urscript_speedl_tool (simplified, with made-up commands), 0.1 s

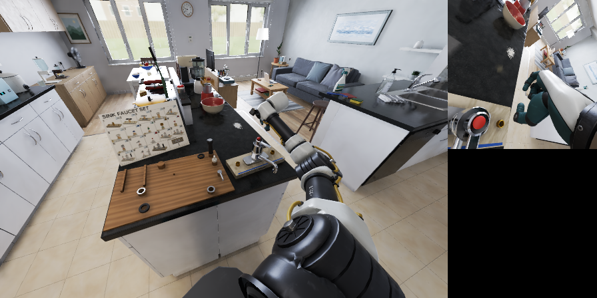R 225 427 722, 17 98 9, -16 -6 99, 17, tips 16 24 105, 19 70 108, 6 42 73, -10 41 62, -21 39 58. Base. Head -42 38. Camera 624, 0 63 78, 100 0 0

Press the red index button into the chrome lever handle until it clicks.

speedl(in_tool([0.096, -0.055, -0.068, 0.00, -0.06, 1.13]), a=5)
rq_move(199)
set_thumb([0.000, 0.000, 0.000])
set_index([0.000, 0.000, 0.000])
set_middle([0.000, 0.000, 0.000])
set_ring([0.000, 0.000, 0.000])
set_little([-0.004, 0.001, 0.010])
set_base([0.000, 0.000, 0.00])
set_head([0.00, 0.00])
